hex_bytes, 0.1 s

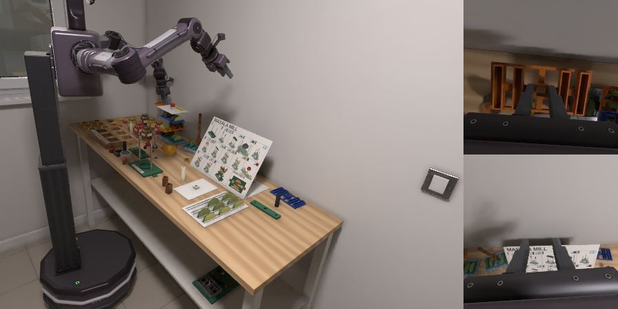R -3 193 1331, 54 62 57, 73 0 -69, 37. L -409 528 1980, 17 97 16, 70 0 -72, 22. Base. Camera 721, 4 40 92, 99 -10 0

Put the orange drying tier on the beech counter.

800800800800800800AA18288136EE800800800D98800800800
